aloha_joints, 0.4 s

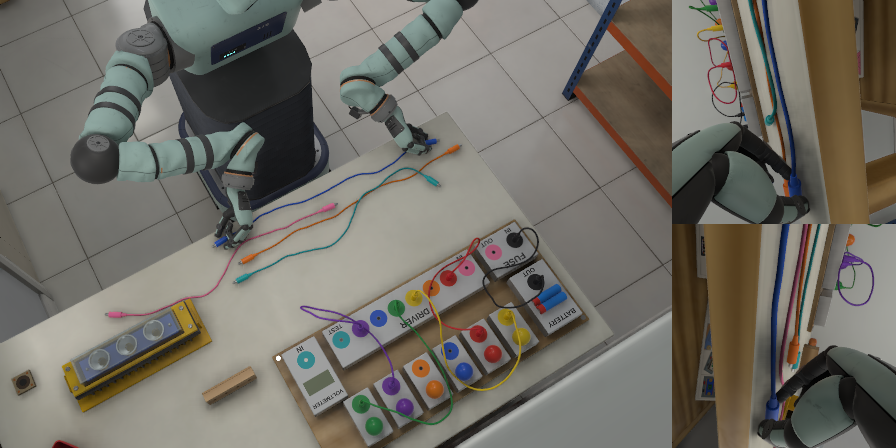R joints 122 67 -103 132 97 -137 120, 540 -264 851, 11 -78 -61, 99 9 6, 10, tips 12 23 104, 13 56 106, 5 36 62. L joints 120 65 -100 131 83 -126 105, 561 226 850, 27 74 -62, -95 29 -6, 10, tips 12 -23 104, 13 -55 105, 5 -37 63. Torso joints 84. Base. Camera 1125 -314 2180, -34 19 -92, 50 86 -1
[2.102, 1.141, -1.752, 2.291, 1.457, -2.194, 1.828, 0.12, 0.012, -0.023, 0.104, 0.013, -0.055, 0.105, 0.005, -0.037, 0.063, 2.130, 1.173, -1.797, 2.297, 1.694, -2.395, 2.086, 0.13, 0.012, 0.023, 0.104, 0.013, 0.056, 0.106, 0.005, 0.036, 0.062, 0.084, 0.000, 0.000, 0.000]

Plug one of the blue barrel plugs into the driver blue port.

[2.101, 1.142, -1.752, 2.291, 1.454, -2.192, 1.827, 0.01, 0.013, -0.031, 0.104, 0.013, -0.049, 0.105, 0.005, -0.037, 0.063, 2.129, 1.174, -1.796, 2.297, 1.693, -2.394, 2.086, 0.00, 0.013, 0.030, 0.104, 0.014, 0.046, 0.106, 0.005, 0.037, 0.062, 0.084, 0.000, 0.000, 0.000]
